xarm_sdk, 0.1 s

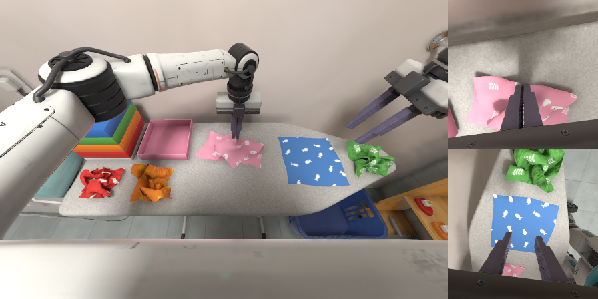R 424 -373 1030, 0 25 -97, -100 0 0, 45. L 512 -41 918, 0 0 -100, 0 -100 0, 4. Base. Head 0 55. Camera 142 0 1345, 57 0 -82, 0 -100 0
right.set_servo_cartesian([423.9, -373.5, 1029.6, -179.8, 14.6, -90.1])
right.set_gripper_position(302)
left.set_servo_cartesian([511.8, -41.2, 917.8, -180.0, 0.2, -0.3])
left.set_gripper_position(24)
base.move(0.0, 0.0, 0.0)
head.move(0.0, 54.9)

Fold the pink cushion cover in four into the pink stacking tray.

right.set_servo_cartesian([423.7, -373.7, 1029.8, -179.8, 14.6, -90.1])
left.set_servo_cartesian([519.8, -44.2, 904.8, -180.0, 0.1, -0.2])
left.set_gripper_position(0)
base.move(-0.1, 0.1, 0.0)
